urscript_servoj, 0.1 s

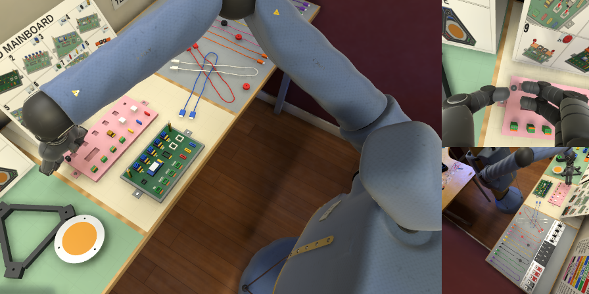R joints 125 -3 -114 84 -69 15 -103, 842 200 799, 37 -5 -93, 15 -98 11, 18, tips 0 -21 159, 15 19 160, -15 19 160. Torso joints 320. Base. Camera 233 351 1618, 27 -44 -85, -83 -56 3
servoj([2.1788, -0.0588, -1.9975, 1.4684, -1.2042, 0.2670, -1.8028])
rq_move(225)
set_thumb([0.000, -0.021, 0.159])
set_index([0.015, 0.019, 0.160])
set_middle([-0.015, 0.019, 0.160])
set_torso([0.320])
set_base([0.000, 0.000, 0.0000])

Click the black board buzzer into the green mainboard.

servoj([2.1570, -0.0985, -2.0453, 1.3016, -1.2284, 0.5446, -1.9061])
rq_move(229)
set_thumb([0.000, -0.019, 0.158])
set_index([0.015, 0.017, 0.160])
set_middle([-0.015, 0.018, 0.160])
set_base([0.000, 0.000, -0.0003])
